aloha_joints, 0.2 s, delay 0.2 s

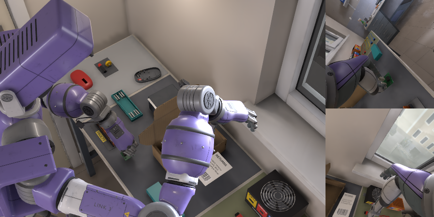R joints 104 46 -60 103 -119 93 -132, 560 -186 1159, 0 0 -100, 100 0 0, 96, tips 15 -12 123, 21 106 124, 4 106 125, -13 107 122. L joints 14 29 -31 132 28 -68 -38, 321 52 832, 30 8 -95, -25 97 0, 8, tips 15 -31 124, 15 -64 125, 7 -44 70, -10 -40 62. Torso joints 471. Base. Camera 183 -792 2200, 18 57 -80, 93 -35 -4
[0.240, 0.507, -0.546, 2.300, 0.485, -1.185, -0.658, 0.09, 0.015, -0.031, 0.124, 0.015, -0.064, 0.125, 0.007, -0.044, 0.070, -0.010, -0.040, 0.062, 1.822, 0.799, -1.041, 1.795, -2.076, 1.618, -2.299, 1.00, 0.015, -0.012, 0.123, 0.021, 0.106, 0.124, 0.004, 0.106, 0.125, -0.013, 0.107, 0.122, 0.471, 0.000, 0.000, 0.000]

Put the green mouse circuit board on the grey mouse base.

[0.395, 0.681, -0.336, 2.347, 0.880, -1.303, -0.713, 0.00, 0.016, -0.045, 0.120, 0.017, -0.049, 0.120, 0.007, -0.044, 0.066, -0.010, -0.041, 0.058, 1.822, 0.799, -1.041, 1.795, -2.076, 1.618, -2.299, 1.00, 0.015, -0.012, 0.123, 0.021, 0.106, 0.124, 0.004, 0.106, 0.125, -0.013, 0.107, 0.122, 0.471, 0.000, 0.000, 0.000]
